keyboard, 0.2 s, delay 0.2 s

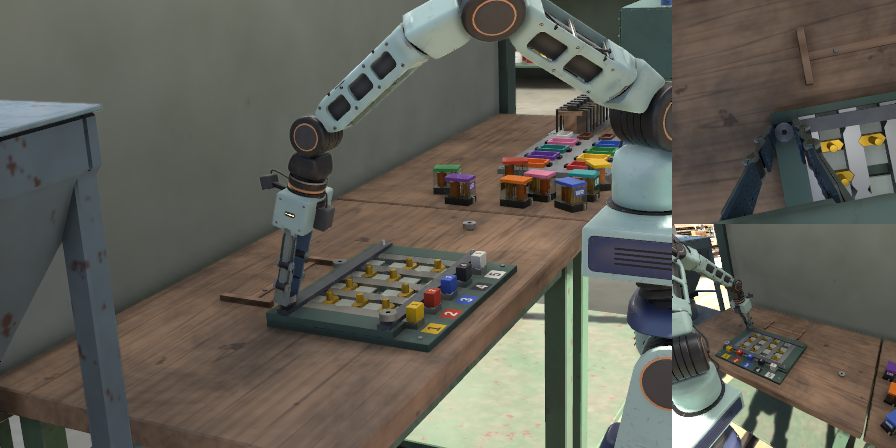R -119 592 1634, -24 96 11, 42 0 91, 29. Base. Camera 1539, -2 28 96, 100 6 0

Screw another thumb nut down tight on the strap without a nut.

> x29
